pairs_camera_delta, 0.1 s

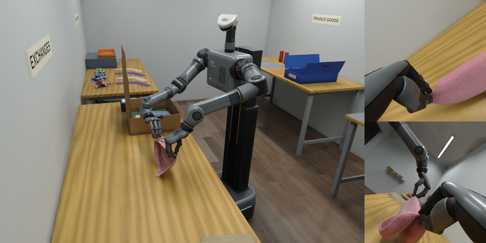R -129 75 1518, 25 90 -35, 24 -41 -88, 0, tips 16 34 123, 24 49 124, 6 49 125, -13 48 121. L -45 151 1323, -1 91 41, 93 -14 34, 0, tips 17 -34 123, 24 -50 125, 6 -49 125, -13 -48 121. Base. Camera 860, 1 -91 -41

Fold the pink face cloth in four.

R: position x=+8 y=+10 z=+22 rotation rx=+2.1 ry=+1.1 rz=+1.4 thumb thumb_x=+5 thumb_y=+32 thumb_z=-15 index index_x=-2 index_y=-21 index_z=-11 middle middle_x=+0 middle_y=-11 middle_z=-6 ring ring_x=+0 ring_y=+0 ring_z=+0 | L: position x=+18 y=-7 z=+21 rotation rx=+0.0 ry=-2.3 rz=-1.0 thumb thumb_x=+4 thumb_y=-32 thumb_z=-15 index index_x=-2 index_y=+22 index_z=-11 middle middle_x=+0 middle_y=+10 middle_z=-6 ring ring_x=+0 ring_y=-1 ring_z=+0 | base forward=+0 left=+0 turn_left=+0.0
